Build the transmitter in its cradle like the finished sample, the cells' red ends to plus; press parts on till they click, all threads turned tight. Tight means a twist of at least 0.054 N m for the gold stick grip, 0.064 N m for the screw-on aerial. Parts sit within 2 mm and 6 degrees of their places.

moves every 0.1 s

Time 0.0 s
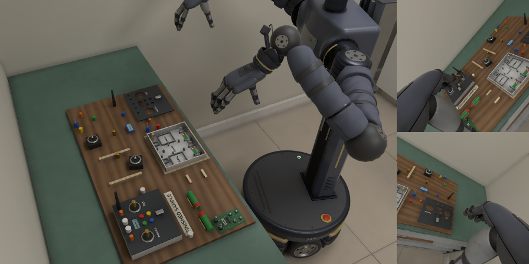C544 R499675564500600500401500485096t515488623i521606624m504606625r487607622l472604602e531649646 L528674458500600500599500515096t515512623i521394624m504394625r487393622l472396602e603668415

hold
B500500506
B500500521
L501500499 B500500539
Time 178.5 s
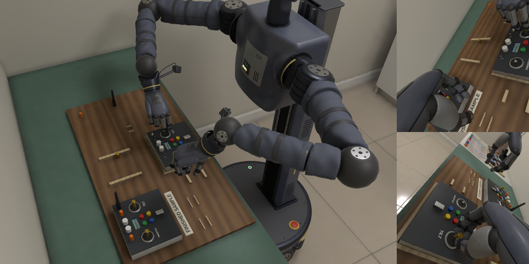C544 R473738499503600495529494405001t514537624i524555625m506551625r490543556l478542551e455678602 L496721435500600499599500483023t515472625i523434626m507434625r490460566l478461560e591667394

R501501500500531500500
R501501500500532500500
R501501500499532500500
R501501500499535500500t504510497i497492497
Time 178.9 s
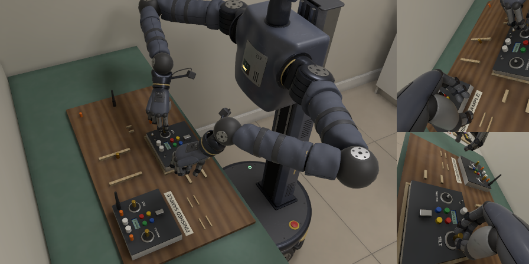C544 R473738500501600494489494401001t514537624i524555625m506551625r490543556l478542551e455678603 L496721435500600499599500483023t515472625i523434626m507434625r490460566l478461560e591667394

R501501499500542500500
R501501499500548500500e492520463
R501501499500551500500
R500501498500552500500
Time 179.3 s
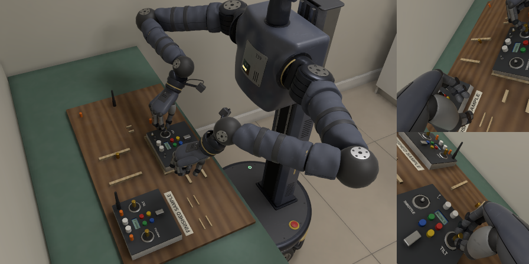C544 R473738500497600494425494434001t515537624i523556625m506551625r490543556l478542551e453687589 L496721435500600499599500483023t515472625i523434626m507434625r490460566l478461560e591667394

R500501498500552500500i499492497m501500500e499514434
R501501498501552500500e500493432
R501501498501552501500e501470434
R500501498501544501500e504461446
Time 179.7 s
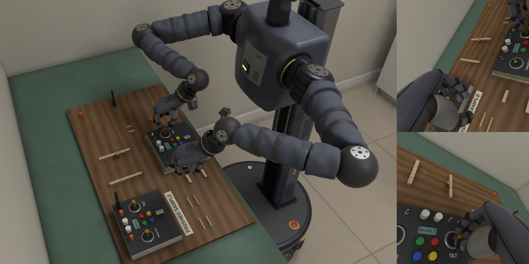C544 R474738499494600498400494505001t515537624i524556625m506551625r490543556l478542551e453684562 L496721436500600499599500483023t515472625i523434626m507434625r490460566l478461560e591667394

R499500498501525501500
Re502493490
hold
hold
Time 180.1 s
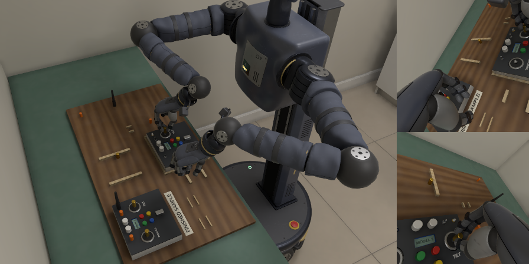C544 R473738499493600500404493527002t515537624i524556625m507551625r490543556l478542551e454678555 L496721435500600499599500483023t515472625i523434626m507434625r490460566l478461560e591667394

R499501500t502507498i499494498
Rt500502500i500499500
Rt500499500i500501500m500501500
Rt500498500i499503500m500503500
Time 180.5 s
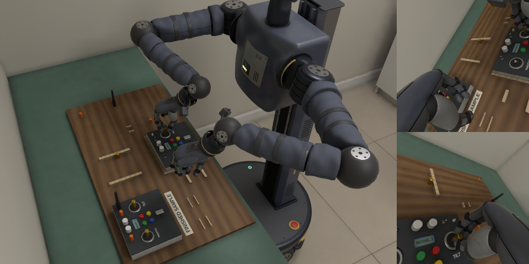C544 R473738499493600500404493527003t515536624i524556626m507551625r490543556l478542551e454678555 L496721435500600499599500483023t515472625i523434626m507434625r490460566l478461560e591667394

Rt500497500i500504500m500505500
Rt500495500i500505500m500509501r500500501l500500501
Rt501494500i500505500m500512501r500500503l501498503
Rt501496500i500503500m500508501r500499503l501497504
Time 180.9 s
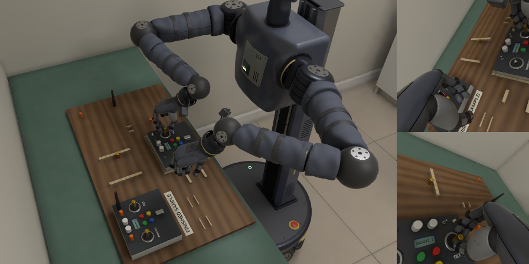C544 R473738499493600500404493527015t515531625i524562626m506560625r490543557l478542552e454678555 L496721435500600500599500483023t515472625i523434626m507434625r490460566l478461560e591667394

Rt501500500m500503500r500498507l500499504
Rr500499504l500499502
Rr500500504l500500502
Rt500501500r500500502
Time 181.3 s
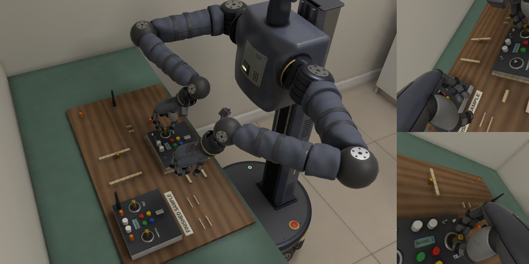C544 R473738499493600500404493527017t515531625i524563626m506563625r490541563l478540556e454678555 L496721435500600499599500483023t515472625i523434626m507434625r490460566l478461560e591667394

R500500500500493499500r500500502l501500502e499489503
R499500500500474497500r500500502
R499499501500456495500r500500502l500500502e491477544
R499499502501449493500r500499501
